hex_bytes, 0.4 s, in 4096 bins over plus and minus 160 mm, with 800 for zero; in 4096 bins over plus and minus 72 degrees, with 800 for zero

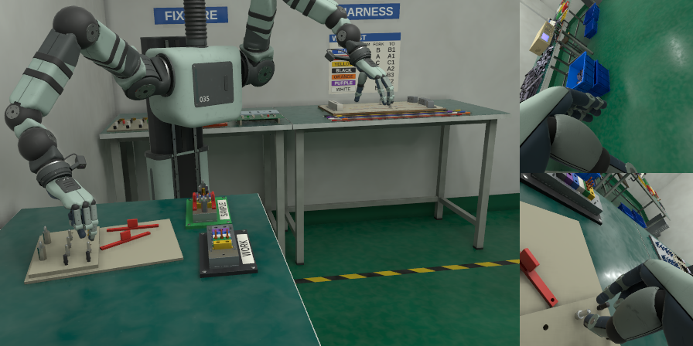R -348 362 865, 7 100 -4, 79 -8 -61, 8, tips 12 25 104, 13 54 106, 6 36 63, -8 34 55. L 310 180 1356, 0 100 0, -66 0 75, 81, tips 13 10 103, 18 -89 104, 3 -89 105, -11 -90 102. Base. Camera 416, -1 27 96, 100 3 0

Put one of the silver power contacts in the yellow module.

8027FC88F800800800E84800800800800800800800800800800800800800800800800800800000800800800800800800800800800800800800800800800
